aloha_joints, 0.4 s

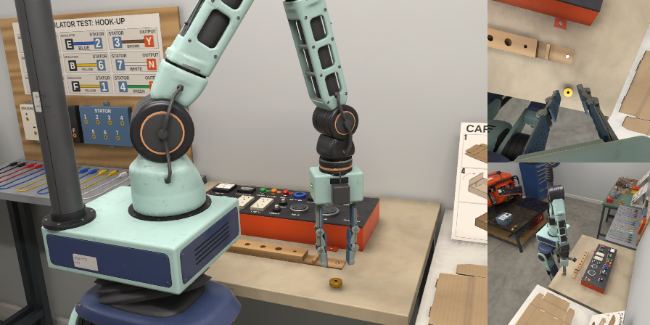R joints 54 28 6 137 -8 15 -69, 245 -245 67, 1 0 -100, 47 -88 0, 42. Torso joints 419. Base. Camera -700 -516 560, 86 43 -28, 43 -90 -6
[0.946, 0.490, 0.096, 2.384, -0.145, 0.269, -1.211, 0.30, 0.419, 0.000, 0.000, 0.000]

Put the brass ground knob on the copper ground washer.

[0.959, 0.516, 0.076, 2.406, -0.176, 0.224, -1.238, 0.30, 0.419, 0.000, 0.000, 0.000]
